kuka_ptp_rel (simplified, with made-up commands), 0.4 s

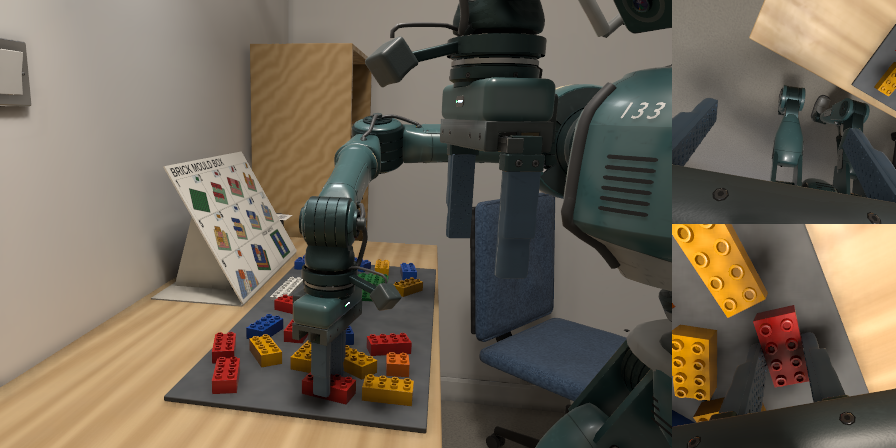R joints 89 14 -105 88 -90 76 -77, 453 -16 29, -1 -1 -100, 48 88 -1, 31. L joints 126 58 -101 121 117 -98 63, 350 226 272, 0 0 -100, 0 -100 0, 110. Torso joints 332. Base. Camera 499 632 368, -8 -98 -20, -100 8 2

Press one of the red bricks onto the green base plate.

R: PTP_REL {A1 0.40, A2 0.00, A3 0.28, A4 0.15, A5 0.35, A6 0.49, A7 0.03}
R: GRIP(0.0)
